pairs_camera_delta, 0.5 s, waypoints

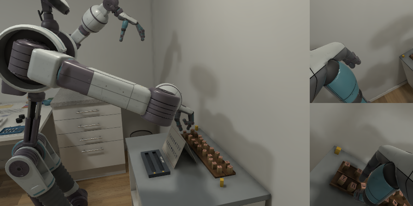R 174 144 1327, 6 95 30, 98 -11 17, 10, tips 22 36 153, 23 80 155, 9 54 93. L -151 -425 1501, 3 95 29, -97 10 -20, 119, tips 21 14 152, 30 -130 154, 6 -130 154. Base. Camera 619, -3 -95 -30

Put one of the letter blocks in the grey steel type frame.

R: position x=+9 y=+22 z=+17 rotation rx=-0.4 ry=+0.5 rz=-0.2 grip=+1 thumb thumb_x=-1 thumb_y=-1 thumb_z=+0 index index_x=+0 index_y=+0 index_z=+0 middle middle_x=+0 middle_y=+0 middle_z=+0 | L: position x=-1 y=-1 z=+0 rotation rx=+0.1 ry=-0.1 rz=+0.0 | base forward=+0 left=+0 turn_left=+0.0
